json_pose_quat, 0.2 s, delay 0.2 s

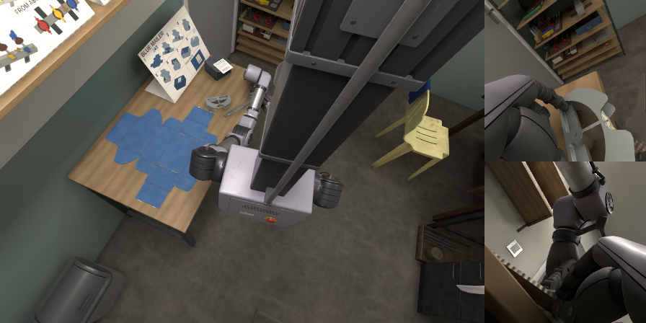R 642 84 837, 61 79 -7, -1 9 100, 0, tips 16 39 124, 21 53 125, 5 53 125, -11 54 121, -29 50 109. L 709 137 856, 2 -1 -100, -99 -12 -1, 54, tips 15 -2 125, 25 -99 126, 5 -43 74, -11 -40 66, -27 -37 60. Base. Camera -300 98 1940, 43 -1 -90, 20 -97 10
{"right": {"position": [0.642, 0.084, 0.837], "rotation": [0.240, 0.211, 0.699, 0.640], "gripper": 0.000, "thumb": [0.016, 0.039, 0.124], "index": [0.021, 0.053, 0.125], "middle": [0.005, 0.053, 0.125], "ring": [-0.011, 0.054, 0.121], "little": [-0.029, 0.050, 0.109]}, "left": {"position": [0.709, 0.137, 0.856], "rotation": [0.002, -0.747, 0.665, -0.008], "gripper": 0.054, "thumb": [0.015, -0.002, 0.125], "index": [0.025, -0.099, 0.126], "middle": [0.005, -0.043, 0.074], "ring": [-0.011, -0.040, 0.066], "little": [-0.027, -0.037, 0.060]}, "base": [0.000, 0.000, 0.000]}

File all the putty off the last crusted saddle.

{"right": {"position": [0.658, 0.074, 0.838], "rotation": [0.240, 0.211, 0.698, 0.640], "thumb": [0.022, 0.073, 0.105], "index": [0.019, 0.032, 0.114], "middle": [0.005, 0.042, 0.118], "ring": [-0.011, 0.051, 0.120]}, "left": {"position": [0.707, 0.137, 0.846], "rotation": [0.006, -0.746, 0.666, -0.009], "gripper": 0.079, "thumb": [0.013, 0.016, 0.120], "index": [0.026, -0.114, 0.121], "little": [-0.027, -0.038, 0.059]}}
